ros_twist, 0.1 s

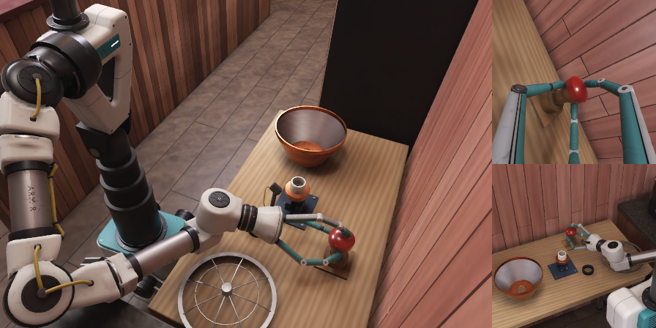R 706 -120 82, 94 23 -25, 32 -82 47, 47, tips 0 -30 199, 27 15 199, -25 15 199. Camera 665 -624 793, -25 66 -71, 94 35 0

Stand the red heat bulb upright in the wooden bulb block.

twist: {linear: {x: 0.009, y: -0.006, z: 0.010}, angular: {x: -0.07, y: -0.02, z: 0.00}}
gripper: {position: 0.048}
thumb: {thumb_x: 0.000, thumb_y: -0.009, thumb_z: 0.002}
index: {index_x: 0.009, index_y: 0.013, index_z: 0.003}
middle: {middle_x: -0.011, middle_y: 0.004, middle_z: 0.000}
